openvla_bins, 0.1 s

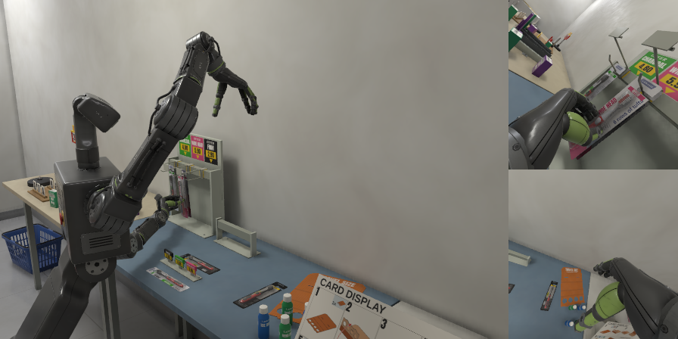R -64 -176 1488, 1 97 26, 89 -12 43, 96, tips 15 -12 123, 21 106 124, 4 106 125, -13 107 122, -28 104 102. L -348 139 2284, 73 -22 65, 68 28 -68, 17, tips 15 -30 125, 21 -63 125, 4 -61 126, -12 -59 122, -27 -58 109. Base. Camera 863, -1 -97 -26

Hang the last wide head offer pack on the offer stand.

128 128 128 128 128 128 255 128 128 128 128 128 128 128 128 128 128 128 128 128 128 128 128 128 128 128 128 128 46 128 130 128 128 127 128 128 127 129 128 126 129 128 128 128 128 128 128
